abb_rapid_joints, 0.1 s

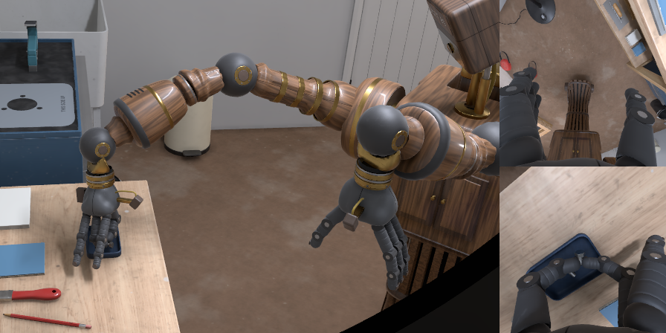R joints -57 139 53 -10 65 133, 624 -582 18, 10 17 -98, 95 26 14, 1, tips 0 -13 129, 23 94 137, 0 6 131, -23 94 137. L joints 114 -20 2 9 -115 112, 667 -2 289, 0 0 -100, 0 -100 0, 126, tips 0 76 145, 23 -74 147, 0 -74 147, -23 -74 147. Torso joints 609. Camera 1606 293 994, -76 -41 -50, -52 85 9
T_ROB_R: MoveAbsJ [-57.1,139.3,52.5,-10.5,65.0,132.9], vmax, fine, tool0;
T_ROB_R: g_MoveTo 1.0;
T_ROB_R: Set_thumb [0.0,-12.5,128.9];
T_ROB_R: Set_index [23.0,93.7,136.7];
T_ROB_R: Set_middle [0.0,6.2,131.0];
T_ROB_R: Set_ring [-23.0,93.7,136.7];
T_ROB_L: MoveAbsJ [113.9,-19.9,2.5,8.8,-114.9,112.0], vmax, fine, tool0;
T_ROB_L: g_MoveTo 126.1;
T_ROB_L: Set_thumb [0.0,75.8,144.9];
T_ROB_L: Set_index [23.0,-74.1,146.5];
T_ROB_L: Set_middle [0.0,-74.1,146.5];
T_ROB_L: Set_ring [-23.0,-74.1,146.5];
Set_torso [609.2];

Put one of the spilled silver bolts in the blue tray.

T_ROB_R: MoveAbsJ [-57.1,139.1,53.0,-10.6,64.5,132.8], vmax, fine, tool0;
T_ROB_R: g_MoveTo 0.3;
T_ROB_R: Set_thumb [0.0,-11.5,127.9];
T_ROB_R: Set_index [23.0,94.7,135.7];
T_ROB_R: Set_middle [0.0,4.2,130.0];
T_ROB_R: Set_ring [-23.0,94.7,135.7];
